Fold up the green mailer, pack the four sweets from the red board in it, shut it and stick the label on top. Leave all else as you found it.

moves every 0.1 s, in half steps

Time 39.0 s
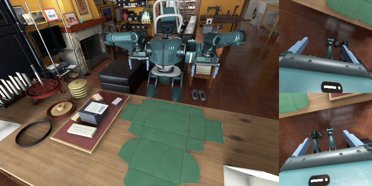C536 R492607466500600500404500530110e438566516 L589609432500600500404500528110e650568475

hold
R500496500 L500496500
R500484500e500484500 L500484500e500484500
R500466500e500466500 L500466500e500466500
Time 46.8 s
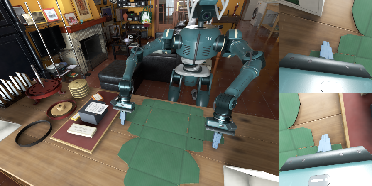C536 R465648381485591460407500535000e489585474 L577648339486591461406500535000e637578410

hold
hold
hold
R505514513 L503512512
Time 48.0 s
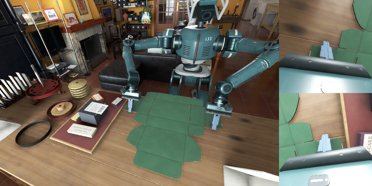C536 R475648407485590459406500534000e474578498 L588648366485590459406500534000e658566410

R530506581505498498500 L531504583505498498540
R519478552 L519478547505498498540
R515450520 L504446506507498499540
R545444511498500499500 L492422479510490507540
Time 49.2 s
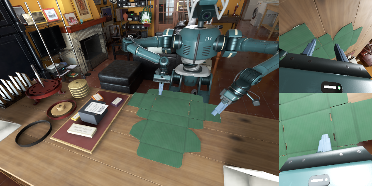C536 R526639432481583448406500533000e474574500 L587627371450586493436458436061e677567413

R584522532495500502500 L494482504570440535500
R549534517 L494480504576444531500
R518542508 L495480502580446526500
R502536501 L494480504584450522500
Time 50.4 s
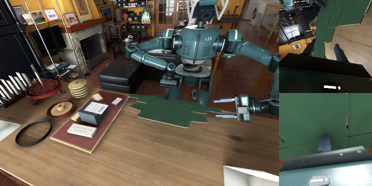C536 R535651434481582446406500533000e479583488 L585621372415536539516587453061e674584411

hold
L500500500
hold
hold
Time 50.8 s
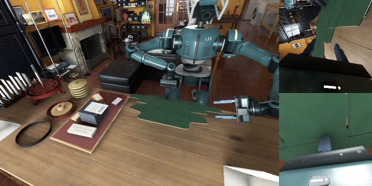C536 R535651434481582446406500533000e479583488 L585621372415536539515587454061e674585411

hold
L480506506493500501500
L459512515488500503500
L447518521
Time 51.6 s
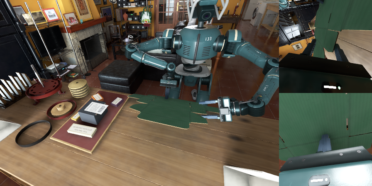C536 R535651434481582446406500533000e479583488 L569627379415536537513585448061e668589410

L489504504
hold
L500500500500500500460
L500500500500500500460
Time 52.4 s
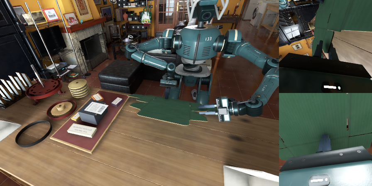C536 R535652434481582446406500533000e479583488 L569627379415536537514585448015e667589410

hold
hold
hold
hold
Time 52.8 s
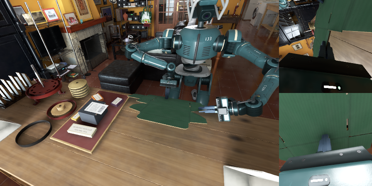C536 R535651434481582446406500533000e479583488 L569627379415536537513585449002e667589410

R499498497500500500540
R499478497500500500540
R498458495500500500540 L502504496498500499500
R495450481500500500540 L503518493493500501500
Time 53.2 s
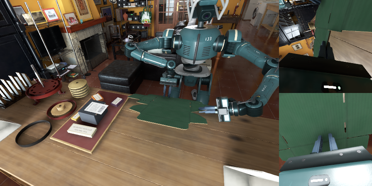C536 R535646434481582446406500533026e479580489 L569628378415537537513584448002e667589410

R491456461503498499540 L506536487487498505500
R488468442504498500536 L515546487486498507500
R488482438504498500500 L522546490487498505500
R492508457503498499500 L529544493485498504500e521514507
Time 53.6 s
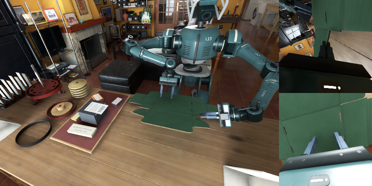C536 R533640424482584448405500532057e480575487 L572635376413535534511581443002e668594411

R495528481 L529538498486498503500
R498536495 L520524500
R501532498 L508512501494500499500
R500528500
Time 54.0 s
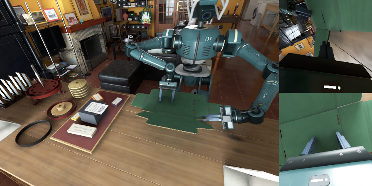C536 R532647421483584448405500532066e480579486 L576640376412535531510578438002e672596412

R499526502 L500502500
R500518500
R499518502
hold
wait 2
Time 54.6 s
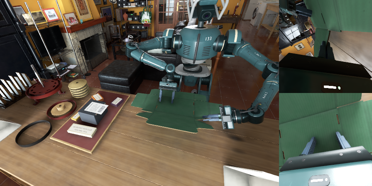C536 R532647421482583447405499532066e480580486 L576641376412536530510578438002e672596412

hold
hold
L499498497
hold
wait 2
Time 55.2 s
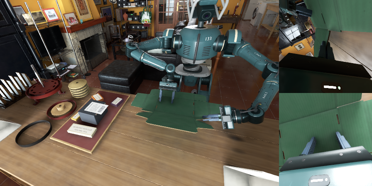C536 R532647421482583447405499532066e480580486 L576640376412536530510578438002e672596412

R500522500 L501498507477514503506
L503496514456528507500
L506498520442536507500
L506496522437536509506
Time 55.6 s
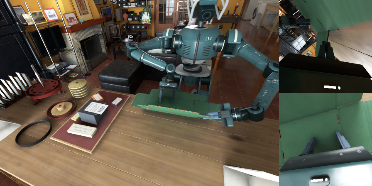C536 R532647421481583447405499532066e481580485 L577640379415541532495555416004e673595412

L506498520435538509500
L505500519436538507500
L504502517435536504500
L502502516432534501500e515474500
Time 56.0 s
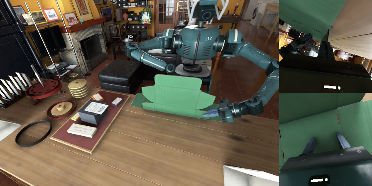C536 R532647421481583447405499532066e480580486 L578639382421553531471511405004e676593412

L502504516432530501500e523470503
L502504516431524503506
L502504516430522504500
L501504518430522506500
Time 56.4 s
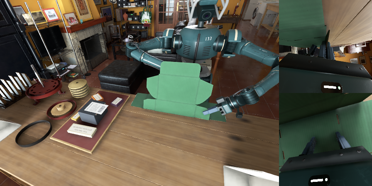C536 R532647421482583447405499532066e480580486 L580640385423562514456464418003e683588414

L499506517432520505500
L498506514432520501506
L497506512437520490500
L495504507448516484500
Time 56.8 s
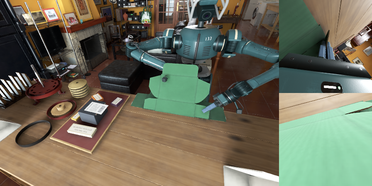C536 R532647421482583447405499532066e480580486 L580640387425566495445433450003e688584416

L495504502492502494500
R500522500 L495504498539490506500
L495504491568480510500
L493502486578478506500e477532492
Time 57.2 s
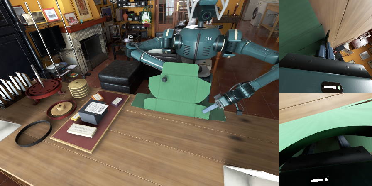C536 R532647421482583447405499531066e480580486 L580640386424565506451449429003e687585416

L492502483581476499500e464522487
L490502483581476494529e453514482
Re501500498 L490502483578476497500
L490502483571476498500
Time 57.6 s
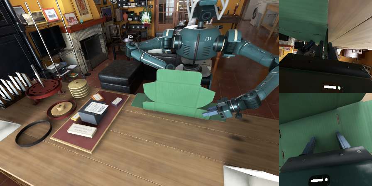C536 R532647421482583447405499532066e481579485 L578639383423557528464498407020e678589413

L493502486562476499500
L494500489554474497500
L497502488547474497500
L499500487543478497500
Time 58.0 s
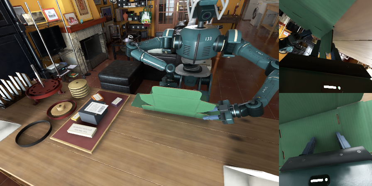C536 R532647421482583447405499532066e481579485 L578639381419548533480531407032e675593412

L520490480535482496500
L542478473526486496500
L558472468517490496500
L557474470512492497500
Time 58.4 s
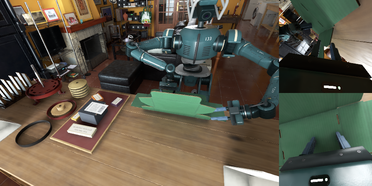C536 R532647421482583447405499532066e481579485 L587634376416543533491550414032e678592413

L537484481507496499500
hold
L499502497
hold
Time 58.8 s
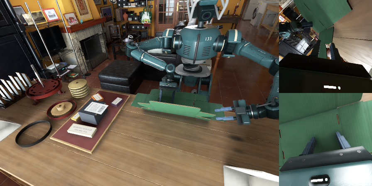C536 R532647421482583447405499532066e481579485 L590633374416542533492552415032e680591413

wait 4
L497504497
hold
hold
hold
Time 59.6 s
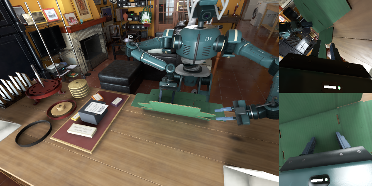C536 R532647421482583447405499532066e481579485 L590633374416542533492552415032e680591413

R500528500 L494504484478512490468
R500532500 L490504467453524482500
L486502457442530477500
L486508457441530476500e454454486
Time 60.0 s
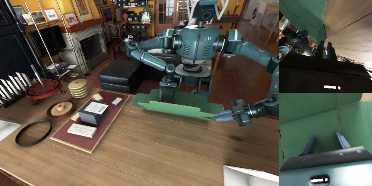C536 R532647421482582446405499532066e481579485 L588633368428562530482524405009e673586411

L473514462444528478500
L461522474453522482500
L455536502473512488500
L462540531
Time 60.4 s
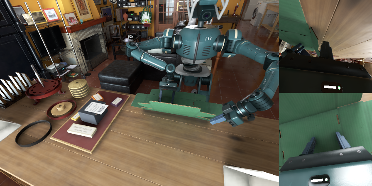C536 R532647421482582446405499532066e481579485 L580638366439577519470500405000e664581409

L485534555
L509518565
L513498569
L506488570503498499500
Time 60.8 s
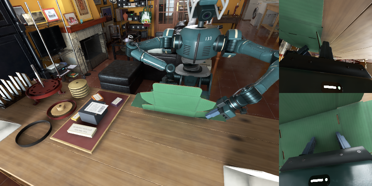C536 R532647421482582446405499532066e481579485 L581639380438577518471499404000e673580410

L487486569503494499500
L467482564502488501500
L451486553500480500500e491458500
L442494542503472499500e469446497
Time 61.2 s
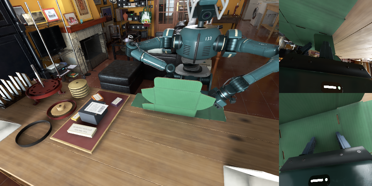C536 R532647421482582446405499532066e481579485 L574636392437577511482499402000e676573412

L433506528503468499500e446448494
L429516513503468499500e424452493
L432524496500472500500e417462494
L441528485500476500500e423476497
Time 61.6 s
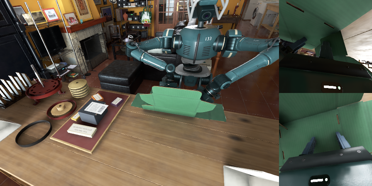C536 R532647421482582446405499532066e481579485 L561639395436577498503499400000e662563411

L458526482e444494497
L472520479502494501500e467510496
L487514485e486514496
Le496506498
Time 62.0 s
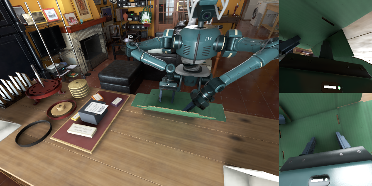C536 R532647421482582446405499532066e481579485 L556642392436576495507500400000e654563410

hold
hold
L505492509
L513474521
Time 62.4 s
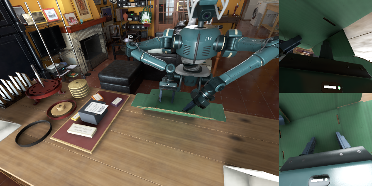C536 R532647421482582446405499532066e481579485 L557641394436576495507500400000e654562410

L531450518
L550434511
L561428505501500498500
R499532502508500497500 L559434510500502496500
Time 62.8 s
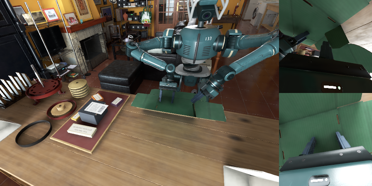C536 R532647421482582446405499532066e481579485 L567626397436577495508500400000e666553414

R500534500518500493500 L543464547494508484500e537462525
R498536499531498489500 L528496591486514472500e498458519
R498536499538498488500 L519514615481518463500e469456515
R498536499539498486500 L520514618479518463500e445444522
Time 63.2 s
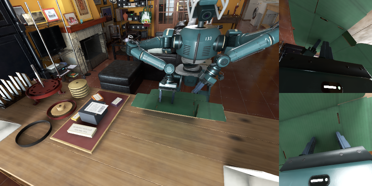C536 R532648421486591460405499531066e482576484 L573624413449585492499490401000e668544418

R498536499538498488500 L522514619480518461500e423432532
R498536499536498487500 L522514619480518461500e406430540
R498536499535498489500 L522518619480518461500e392440547
R498536499533498490500 L523526613482518462500e381454553
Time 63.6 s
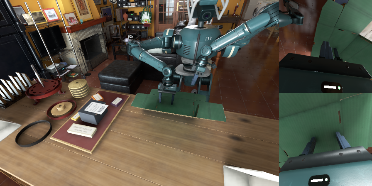C536 R532648421495599487405500531066e484575480 L579627441475595481479476405000e650530427

R498534499521498492500 L517554586487514470500e378484540
L510584552493508482500e384518521
L502598520498504490500
L496594498
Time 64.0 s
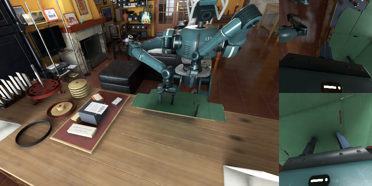C536 R532649421498600494405500531066e486576478 L580644451486596477471473408000e626532432

L495590487
L493586482e465576465
L489562469e494568458
L487530459
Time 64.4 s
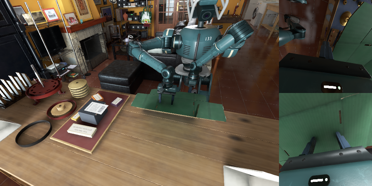C536 R532649421498600494405500531066e486575478 L579658448486596477471474408000e618547426

L488490462
L490456474
L488434477
L490430483
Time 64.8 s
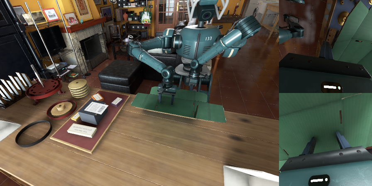C536 R532649420497600493405500532066e486575478 L578650443486596477471474408000e624542425

L489432480e543450517
L489436471e545458513
L484442458
L480452450
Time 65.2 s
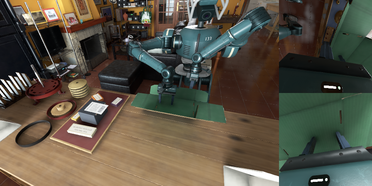C536 R532649420497600493405500532066e486576478 L576638437486596477471474408000e633534427

L479470443
L478486436
L478502431
L479512434
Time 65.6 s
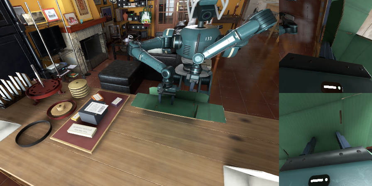C536 R532649420497600493405500532066e486576478 L572635426486596477471474408000e638536424

L493500462
L509476495e520482509
L525448522501500503500e539460521
L540438539504500506500
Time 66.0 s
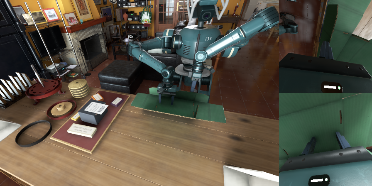C536 R532649420497600493405500532066e486576478 L575628425485596478471475408000e642534425

L565448541515502515500
L588468539527506527500
L595486528533508534500
L587496521533508534500
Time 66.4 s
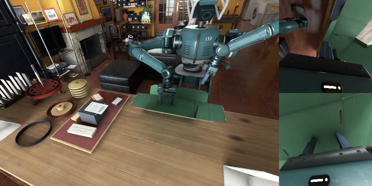C536 R532649420497600493405500532066e486575478 L593622432465594497471486405000e674537425

L555500513524506524500
L522502505
hold
hold
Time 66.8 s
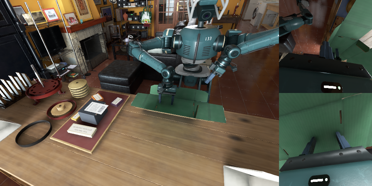C536 R532649420497600493405500532066e486575478 L598622434458591504470491405000e691546426

hold
R500530504 L514534497512502503500e528554491
L528566497521506507500e551600488
R500528504 L513584495518504510500e530590482
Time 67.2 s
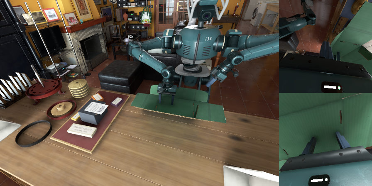C536 R532649420497600493405500532066e486575478 L601629434456589512468497405000e696556425

L484578493510502511500e493566475
L466558472509502519500e497568481
L470534443511500529500
L473508427508498526500
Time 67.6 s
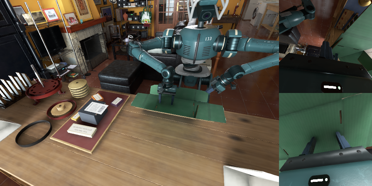C536 R532649420497600493405500532066e486575478 L597641428445581520467500406000e697571422

L466490428504500515500
L451488437502500505500
L437486455
L424486473
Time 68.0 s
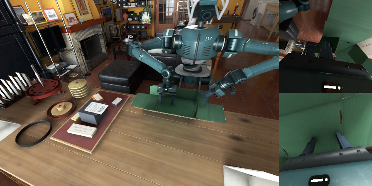C536 R532649420497600493405500532066e486575478 L586638416440577521467500406000e691574418

L422490490e425482467
L424502508
L428514525
L440524537
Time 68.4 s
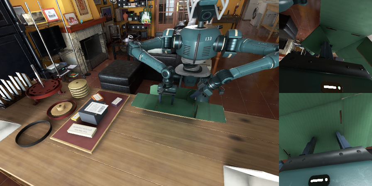C536 R532649420497600493405500532066e486575478 L570638419440577521467500406000e676571412

L456528542
L474526539
L486518527
L492500503
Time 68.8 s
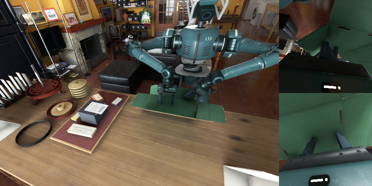C536 R532649420497600493405500532066e486575478 L566643426439577521467500406000e667570410

L495480481
L518452469
L549430469
L574426471e589480530
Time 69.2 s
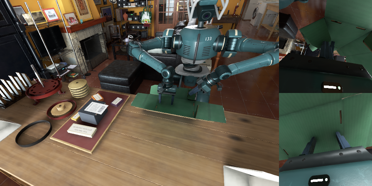C536 R532649420497600493405500532066e486575478 L572631420439577520468499405000e674568412

L586440472e597488538
L604468471501500498500e602504547
L619494472500500496500e604516557
L625514469500502496500
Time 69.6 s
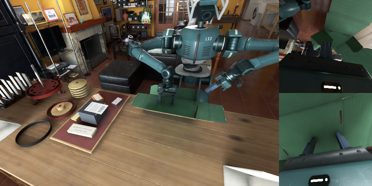C536 R532649420497600493405500532066e486576478 L595625415440578520468499405000e696568421

L624526467498502495500
L619544463499500493500
L612560459499500493500
L594574460499500493500
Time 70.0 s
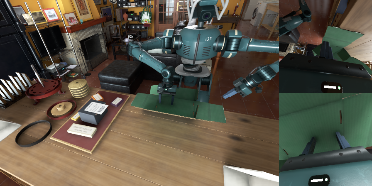C536 R532649420497600493405500532066e486576478 L619635407443580519467499405000e712575434

L573584464499500493500e518518519
L533586480499500493500e496510494
L495582496e480510476
L470570509e471512467
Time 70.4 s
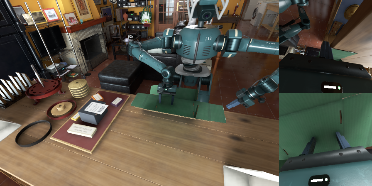C536 R532649420497600493405500531066e486575478 L624652404446582519467500406000e712579434

L460554511500500500500
L460524511501500503500
L466498509502500505500
L479488504502498505500
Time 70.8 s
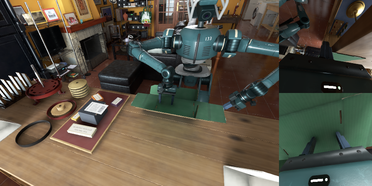C536 R532649420497600493405500531066e486575478 L618655407444581519467500406000e707580429

hold
hold
hold
L491478500503502508500
